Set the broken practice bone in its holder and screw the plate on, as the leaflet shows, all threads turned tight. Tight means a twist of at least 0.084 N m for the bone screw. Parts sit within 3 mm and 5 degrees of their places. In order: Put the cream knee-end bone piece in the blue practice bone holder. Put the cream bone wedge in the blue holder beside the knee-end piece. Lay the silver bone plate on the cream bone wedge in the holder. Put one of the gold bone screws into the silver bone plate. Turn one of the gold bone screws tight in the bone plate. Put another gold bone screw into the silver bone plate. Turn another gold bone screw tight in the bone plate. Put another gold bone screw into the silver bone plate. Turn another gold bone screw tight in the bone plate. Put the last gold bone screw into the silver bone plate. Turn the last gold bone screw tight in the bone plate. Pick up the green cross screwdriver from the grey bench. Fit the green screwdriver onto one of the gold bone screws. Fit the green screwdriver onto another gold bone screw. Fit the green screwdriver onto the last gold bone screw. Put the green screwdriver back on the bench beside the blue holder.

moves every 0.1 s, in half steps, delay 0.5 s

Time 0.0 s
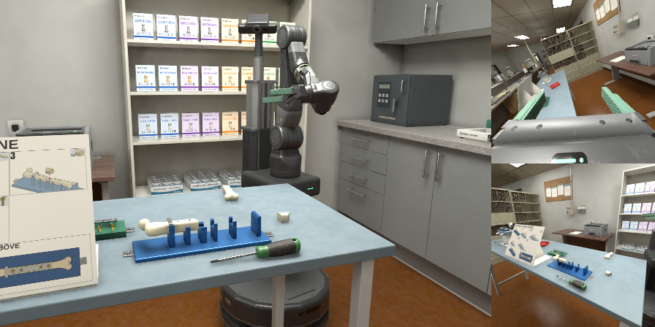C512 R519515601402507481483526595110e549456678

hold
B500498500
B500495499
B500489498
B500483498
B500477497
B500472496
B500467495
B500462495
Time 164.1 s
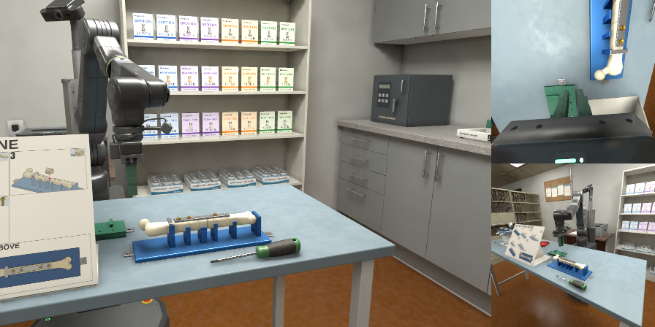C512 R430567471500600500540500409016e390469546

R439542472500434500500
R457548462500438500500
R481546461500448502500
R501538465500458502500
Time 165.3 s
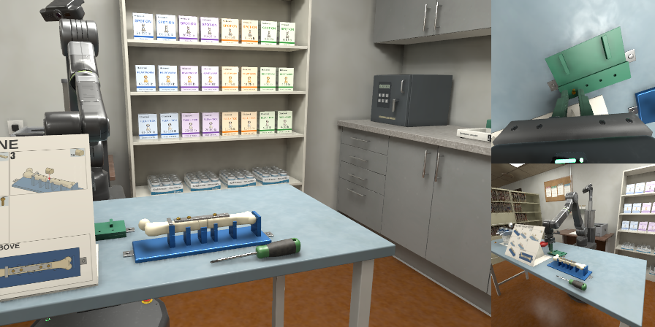C512 R398587462500600500600500505019e382473534

hold
R500500502
hold
hold
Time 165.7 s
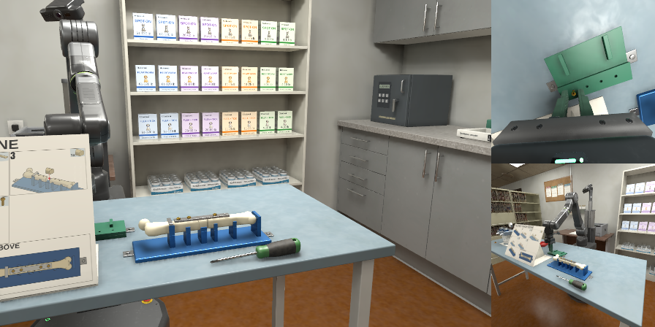C512 R398587462500600500600500505019e382473534

hold
hold
hold
hold
R500498502500500500481
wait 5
R497490503500498500500
R495474507500492500500
R496460517498478498500
R496452531500462500500
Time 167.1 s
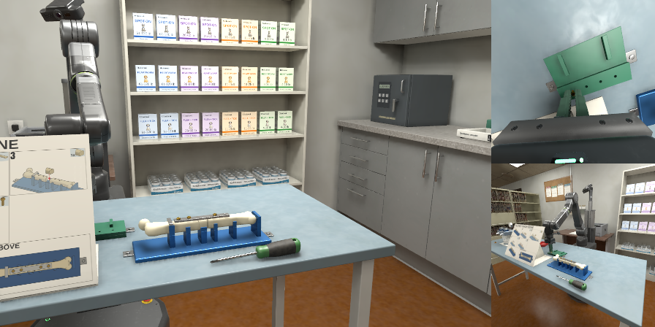C512 R398587462500600500600500505008e382473534

R508448539500448500500
R529448541500440500500
R548452535500438500500
R559458528500436500500
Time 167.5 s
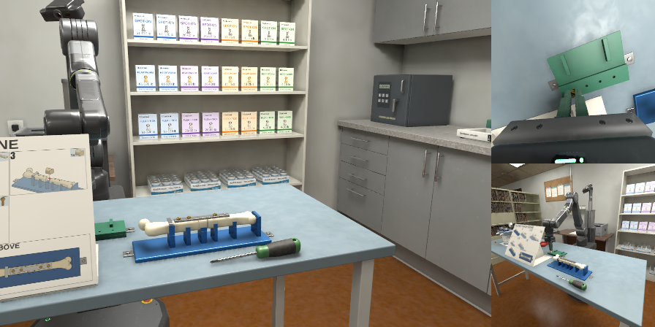C512 R397583464500600500599500514008e380470538

R566466523500436500500
R571472518500436500500
R574476513500436500500
R576480510500436500500
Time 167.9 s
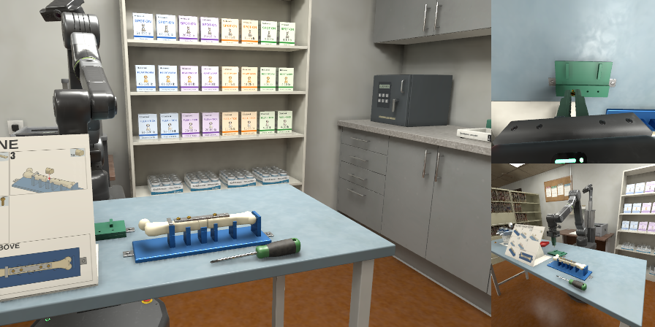C512 R403572472500600500584500554008e379465548

R575482509500436500500
R575484505500436500500
R576486502500438500500
R578490500502438500500
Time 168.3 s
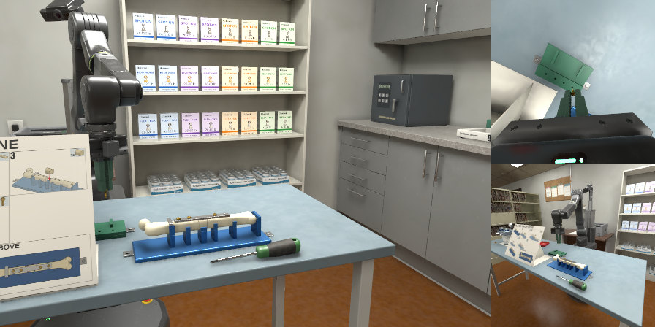C512 R419565475500600499549501587008e384465551

R577492498502436498500
R577494496500436498500
R577496496500436498500
R576498494500436500500
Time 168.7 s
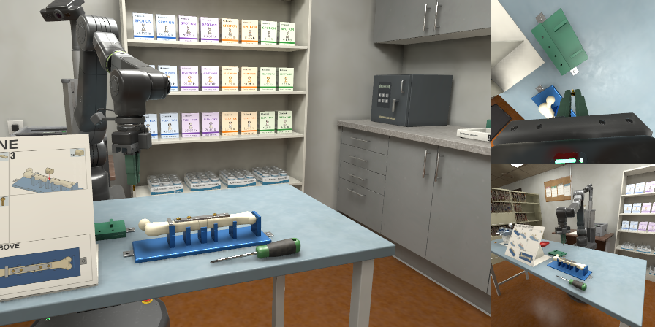C512 R433562476499600499508501600008e389467550

R575500488500436500500
R575502486500436498500
R574504482500436498500
R574506480500436498500
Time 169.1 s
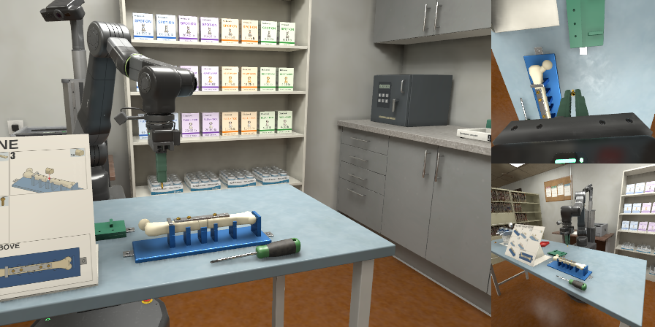C512 R451561476500600500460500592008e398472547

R568512475500438498500
R563516470500440498500
R553516468500446500500
R538516469500454500500
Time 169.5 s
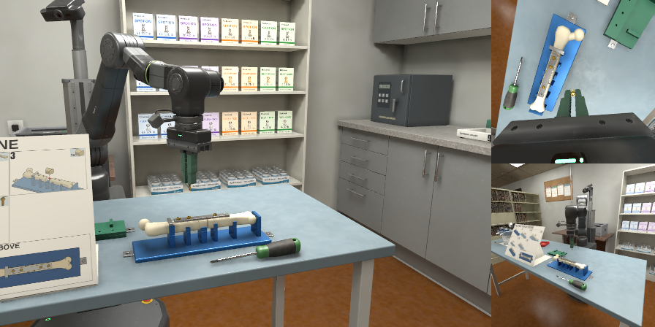C512 R470561472499600500418499557008e412482541

R522518477500468498500
R506522491
R500518498
R496508501498500500500
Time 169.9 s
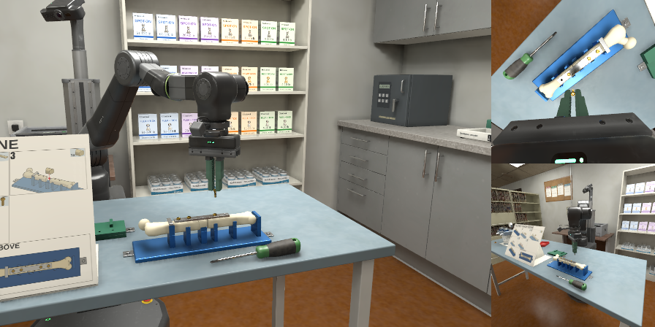C512 R485565466499600500401499516008e423496535

hold
hold
hold
hold
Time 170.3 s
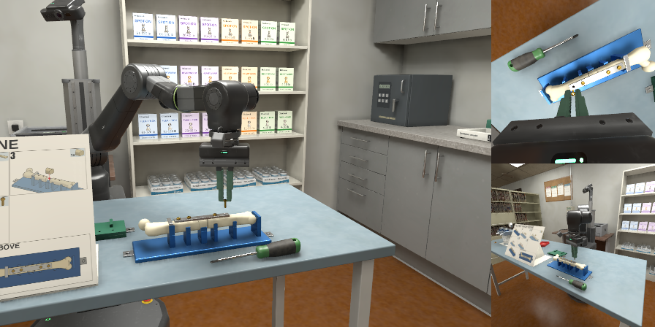C512 R488569463500600500400500501008e427502532

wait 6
R496502501
R496508501
R496510501502500500500
R496508501
R496508501
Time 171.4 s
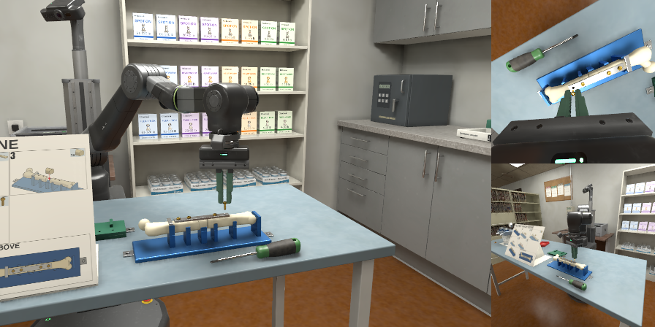C512 R488570463500600500400500501008e426502532

R498506502
hold
hold
hold
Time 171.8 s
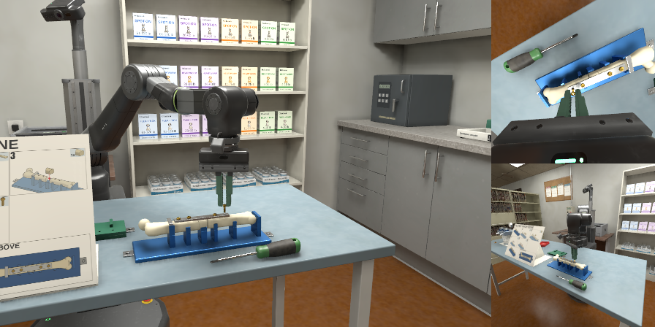C512 R487572462500600500400500501008e427502531

R497504503
R498506502
R498504502
hold
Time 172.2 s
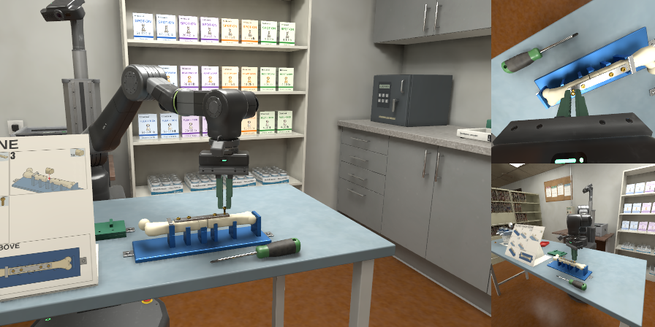C512 R488573463500600501400500501008e427502531

hold
hold
R498502500
R498506500500506498500
R496504501500544500500
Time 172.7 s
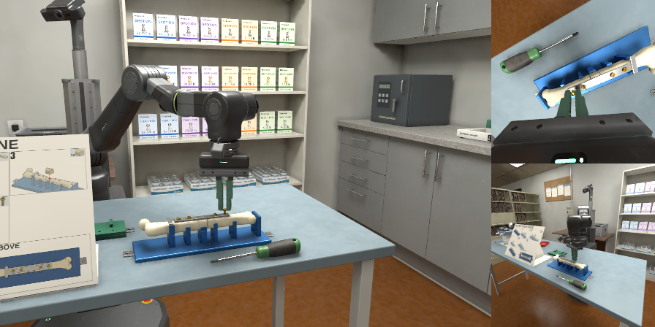C512 R488574463500600500400500501008e427502531

R496502501500584500500
R496502501500600500500
R496502501500604500500
R496502501500606502500
R496502501502606502500
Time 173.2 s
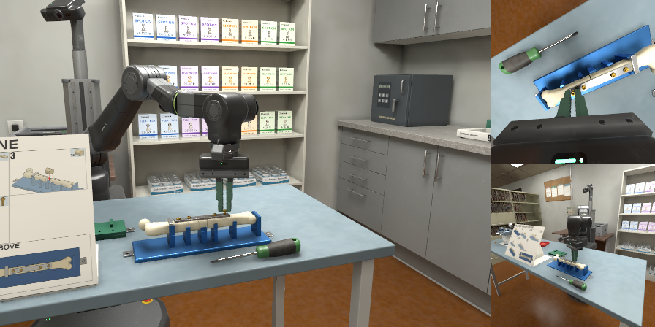C512 R488575463500600500400500503008e427502531

R496502501502606500500
R496502501500606500500
R496502501500606502500
R496502501500606502500
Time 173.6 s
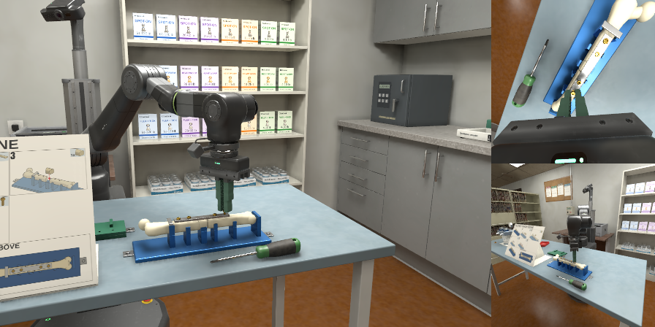C512 R488575463501600500425501566008e427502532

R496502501500606500500
R497502503500606500500
R497502503502604500500
R497502503502604500500
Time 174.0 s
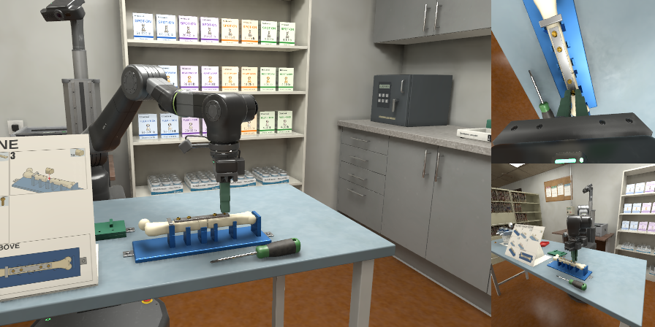C512 R488575463501600500505500600008e427502531

R497502503502606500500
R497502503500606502500
R497502503502606502500
R497502503502606500500
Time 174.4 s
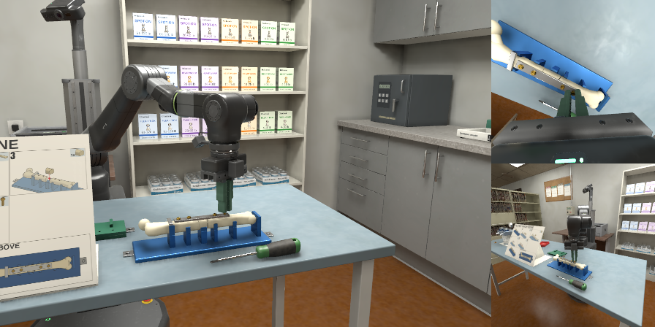C512 R488575463500600500575500567008e427502531

R497502503500606500500
R497502503500606500500
R498502502500606500500
R498502502502604500500
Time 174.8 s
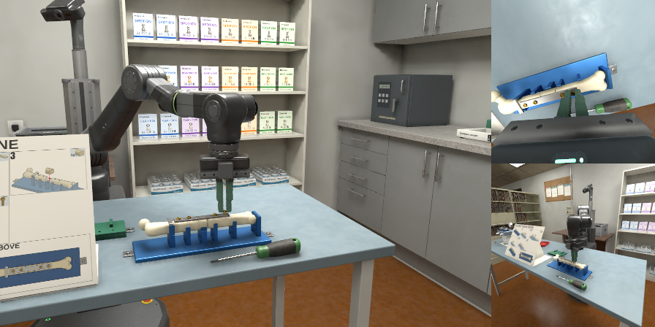C512 R488575462500600500600500504008e427502531

R498502502502604500500
R498502502500606500500
R498502502500606500500
R498502502500598500510
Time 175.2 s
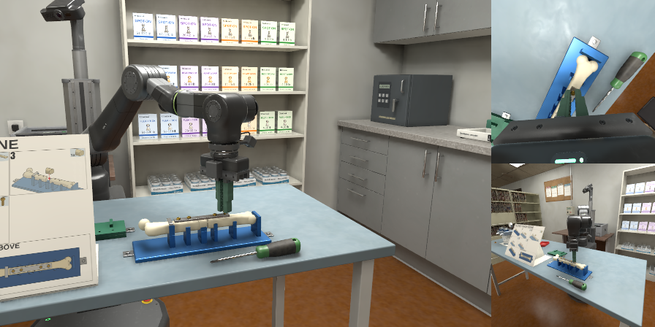C512 R488575463500600500565500424008e427502531

R498502500500562500505
hold
hold
hold
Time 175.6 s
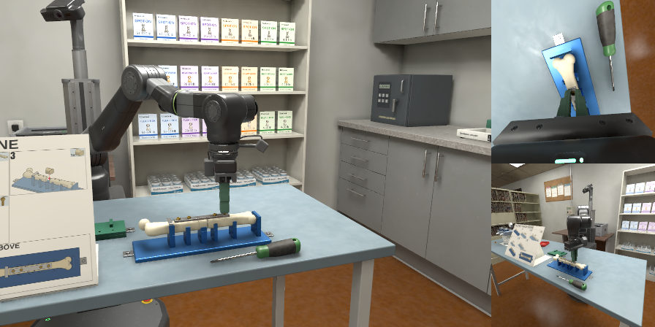C512 R488575463500600500492500400008e427502531

hold
hold
hold
hold
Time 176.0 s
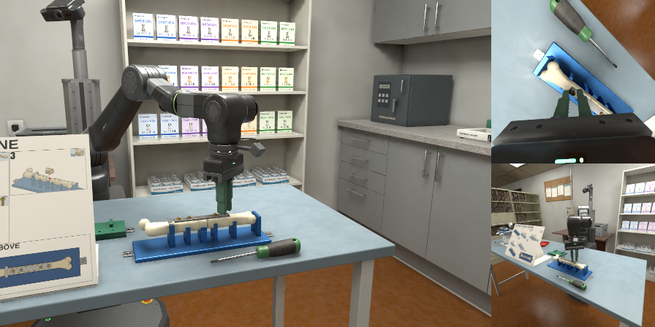C512 R488576463500600500456500410018e427503531

hold
R498498502500458500500
R498498502500414500500
R498498500500398500500
R496498501500398498500
R496498501500398498500
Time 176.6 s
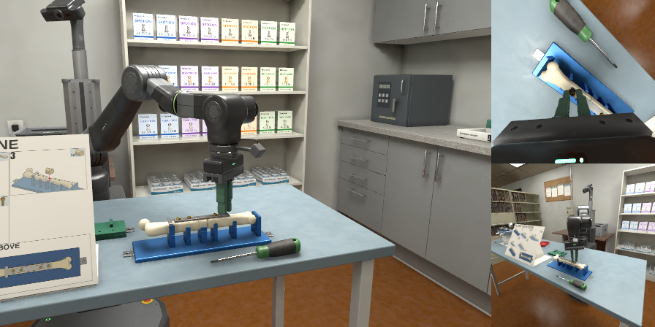C512 R488576463500600500457500410013e427503531

R496496501500398500500
R498498502500396500500
R498498502500396500500
R498496500500398500500
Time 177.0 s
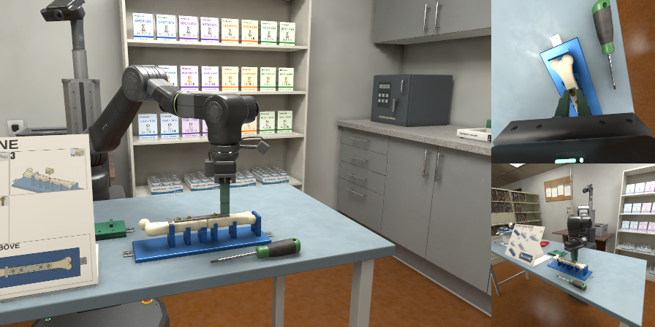C512 R488576463500600500525500403013e427502531

R498498500500398500500
R496498501500396498500
R497498503500396498500
R498496500500398500500
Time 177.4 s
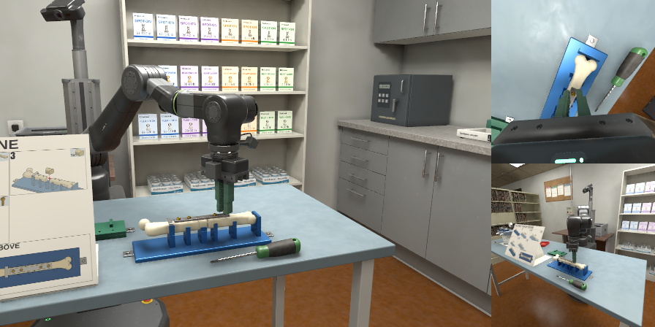C512 R488576463500600500586500449013e427502531

R498498500500398500500
R498498500500396500500
R497498503498396500500
R498498502498398498500
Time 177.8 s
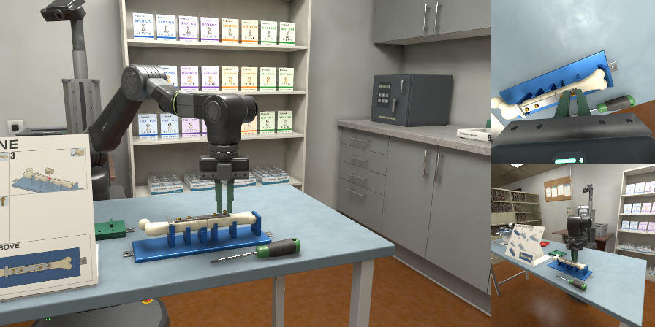C512 R488576463501600500599499515013e427502531

R498496500500398498500
R496498501500398500500
R496500501500396500500
R498498502500396500500
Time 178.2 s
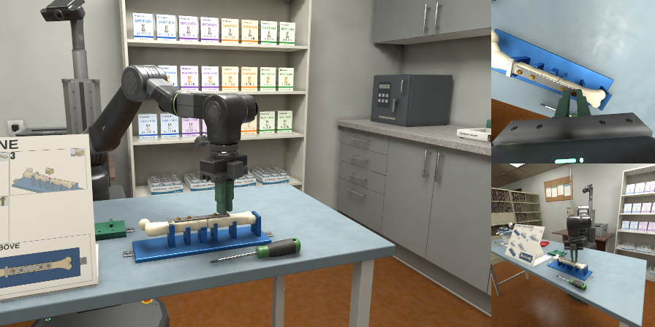C512 R488576463500600500551500586013e427503531

R498496500500398500500
R498498500500398500500
R496498501500398498500
R497498503500396498500
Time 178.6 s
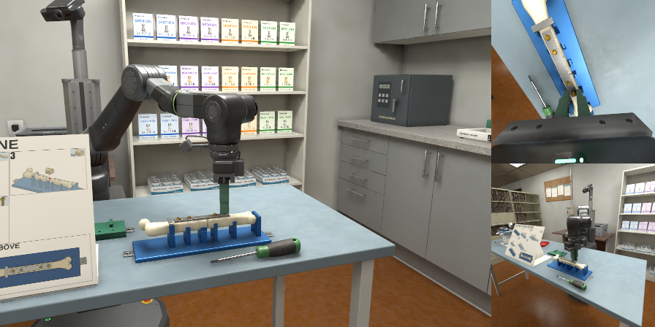C512 R488576463500600500476500597013e427502531

R498496502498396498500
R498498500498398500500
R498498500500398500500
R498498500500396500500
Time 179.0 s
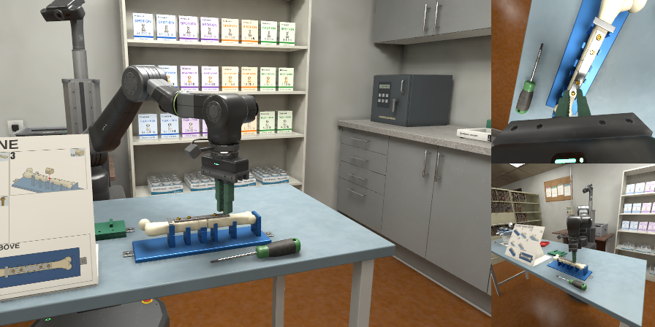C512 R488576463500600501415500553013e427503531

R498496500500404498500
R497496503500440498500
hold
hold
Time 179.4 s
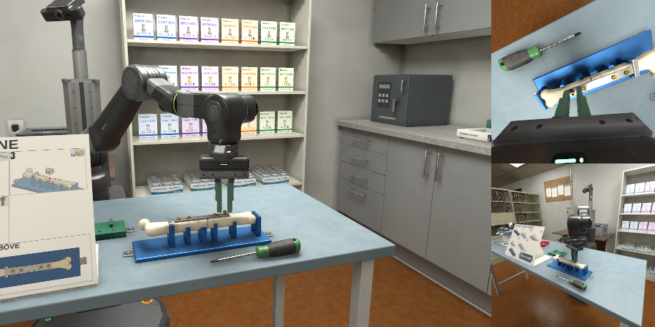C512 R488576463500600500403500477013e427503531

R498498500500500500487
hold
hold
hold
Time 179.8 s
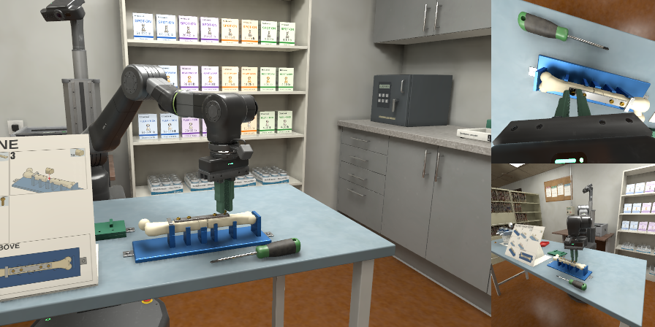C512 R488575463500600500423500436013e427502531

hold
hold
hold
hold
R498500500500544500500
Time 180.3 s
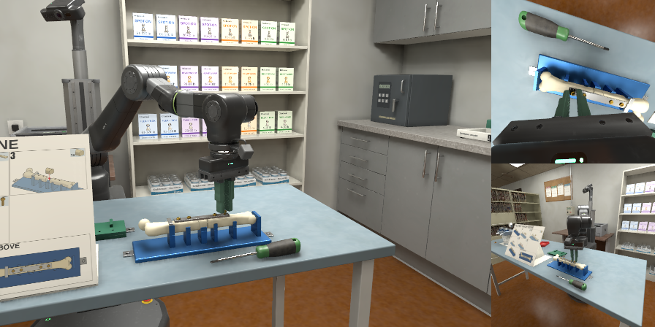C512 R488575463500600500423500436009e427502531

R498500500500588500500
R498500500500602500500
R498500500500602500500
R498500500500602500500
R496500501500602500500
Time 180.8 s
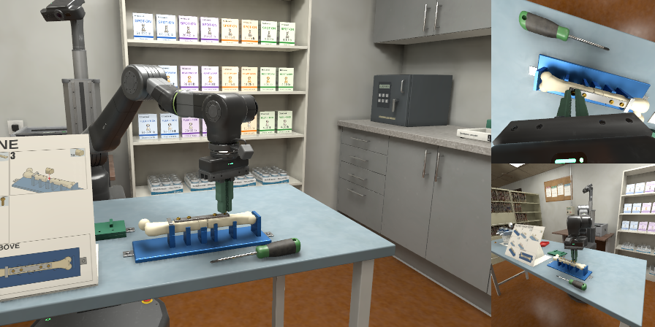C512 R488575463500600500415500447008e427502531

R496500501500604500500
R496500501500604500500
R496500501500602502500
R496500501502602502500
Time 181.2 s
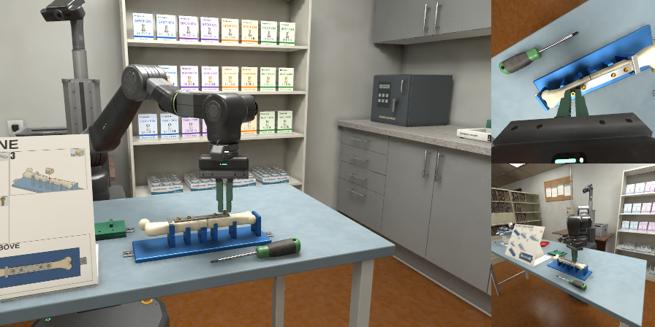C512 R488575463500600500401500511008e427502531

R496500501502604500500
R496500501500604500500
R496500501500602502500
R496500501500602502500
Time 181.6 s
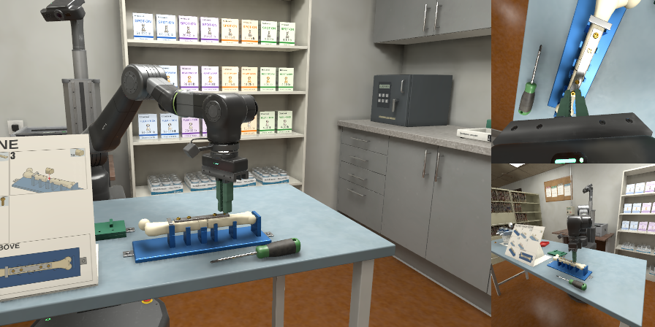C512 R488575463500600500438500578008e427502532

R496500501500604500500
R497500503500604500500
R497500503500602500500
R497500503500602500500
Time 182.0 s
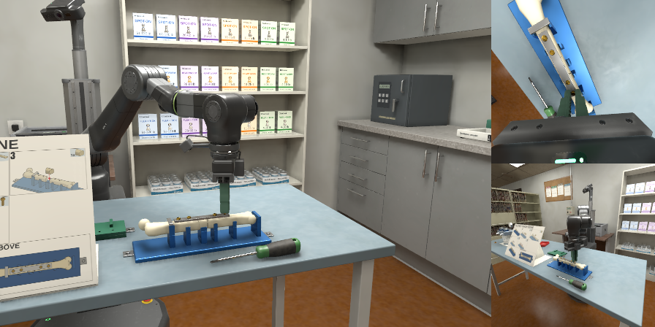C512 R488575463500600500520500598008e427503531

R497500503502604500500
R497500503502604500500
R497500503502602500500
R497500503500602500500
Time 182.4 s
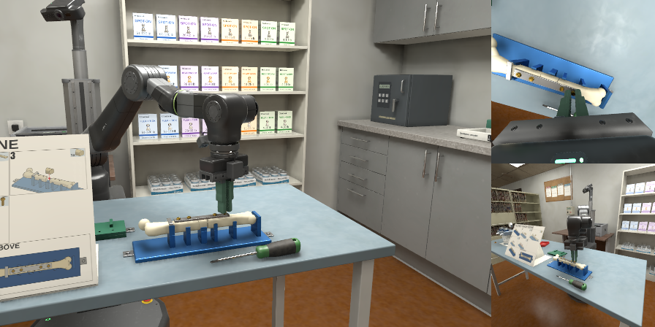C512 R488575463500600500583500555008e427502532

R497500503500602500500
R497500503502602500500
R498500502502604500500
R498500502500604502500
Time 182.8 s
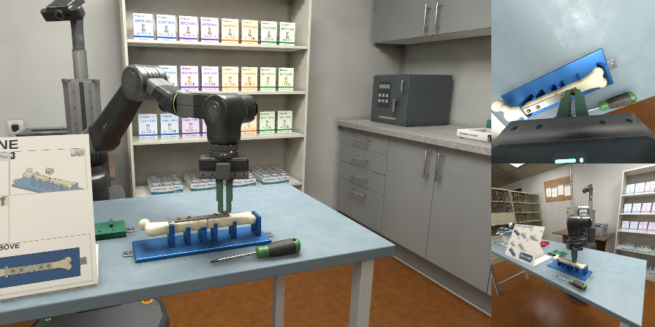C512 R488576463500600500599500490008e427502531

R498500502500602500500
R498500502500602500500
R498500500500604500500
R498500500500596500510
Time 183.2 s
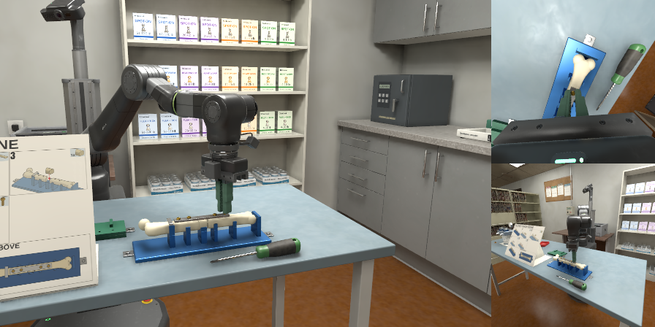C512 R488576463500600500556500417008e427502531

R498500500500560498505
hold
R498500500500502500500
hold
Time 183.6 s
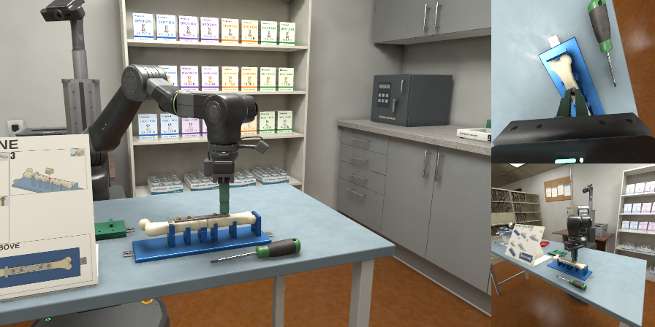C512 R488576463500600500481500402008e427503531

hold
hold
hold
hold
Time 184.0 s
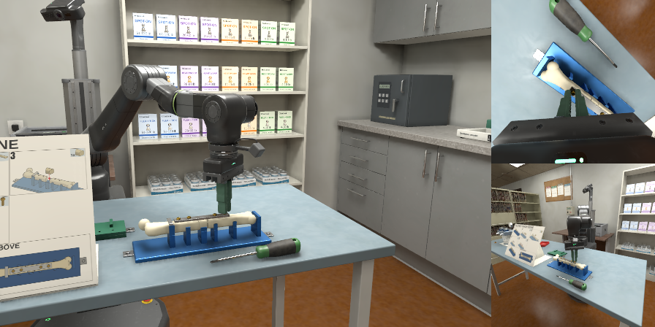C512 R488576463500600500456500410013e427502531

R498496502500458500500
R498496502500414500500
R498498500500398500500
R496498501500396498500
R496498501500396498500
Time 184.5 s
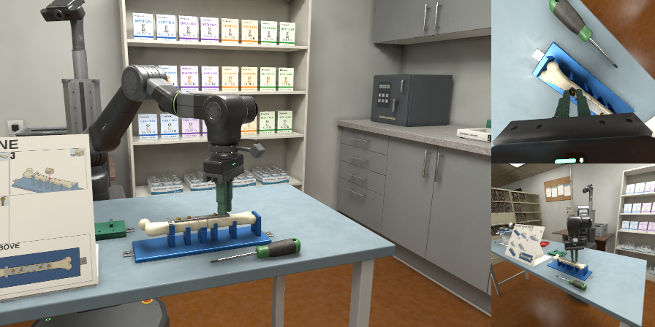C512 R488576463500600500456500410013e427503531

R496498501500398500500
R498500500500398500500
R498498502500398500500
R498496502500398500500
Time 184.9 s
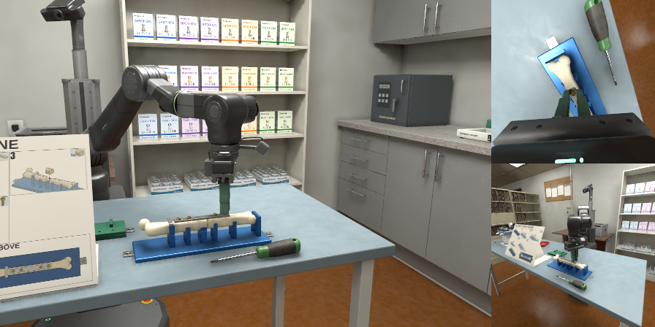C512 R488576463500600500516500401013e427502531

R498498500500396500500
R498498500500396498500
R496498501500398498500
R496496501500398500500
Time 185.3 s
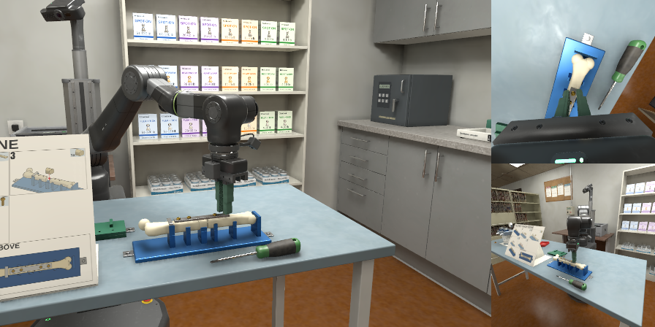C512 R488576463500600500575500433013e427503531

R498498500500396500500
R498498502500396500500
R497498503498398500500
R497498503500398498500
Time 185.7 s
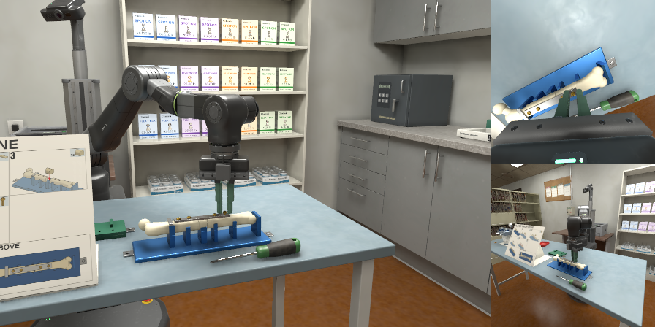C512 R488576463500600500600500505013e427503531

R498498500500396498500
R498498498500396500500
R498498502500398500500
R498498502500398500500
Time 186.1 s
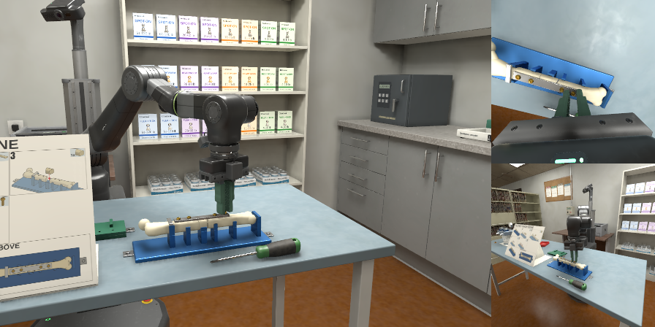C512 R488576463500600500560500580013e427502531

R496496501498398498500
R496498501498396498500
R498498500500396500500
R498498502500398500500
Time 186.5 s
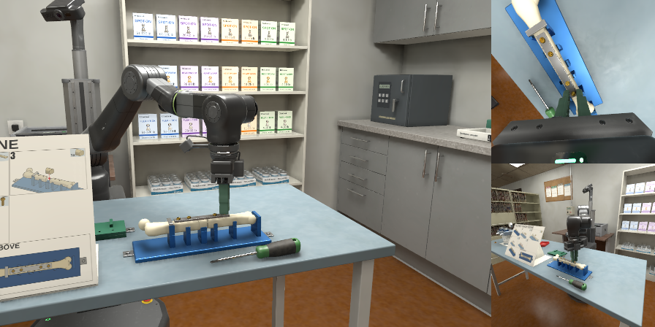C512 R488576463500600501486499599013e427503531

R498498500500398500500
R496496501500396498500
R498500500500396498500
R498498500500398500500
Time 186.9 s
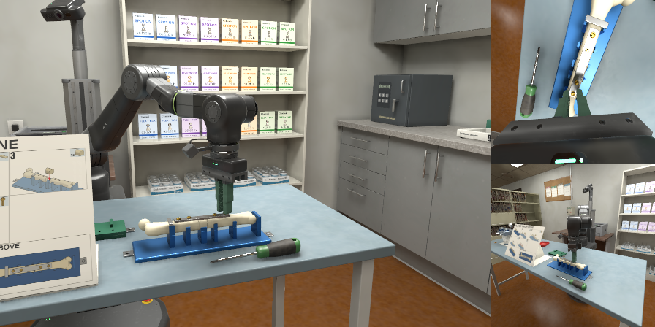C512 R487576463500600500420500560013e427503531

R498498502498406500500
R498498502500440498500
hold
R496498501500498500500
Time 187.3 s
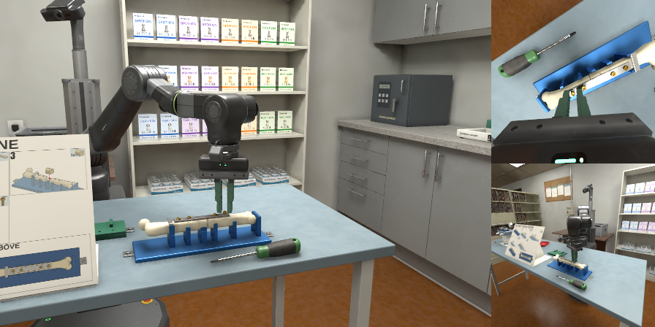C512 R488576463500600501401500486013e427502531

R496498501500500500487
R498498500500500500500
hold
hold
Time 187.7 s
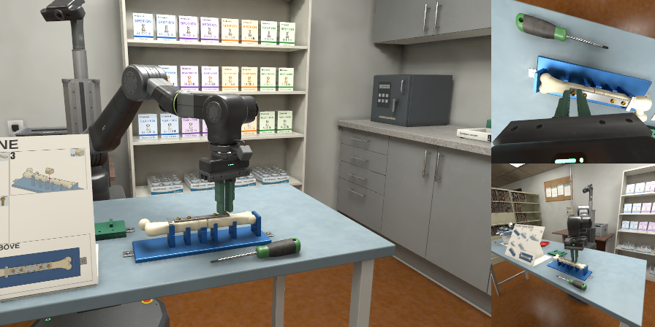C512 R488576463501600500423501436013e427502531

hold
hold
R496498501500544500500
R496498501500586500500
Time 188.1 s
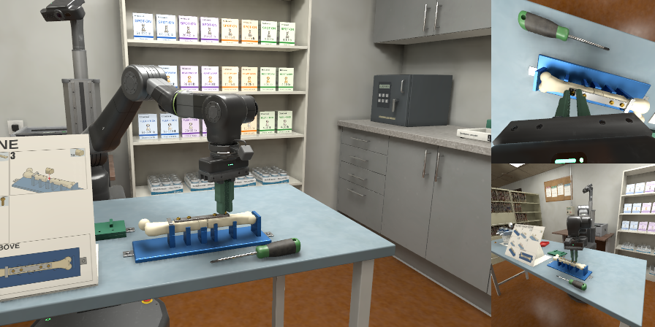C512 R488576463500600501423500436008e427503531

R496498501500602500500
R496498501500602500500
R496498501500602500500
R497498503500604502500
R498498502500604502500
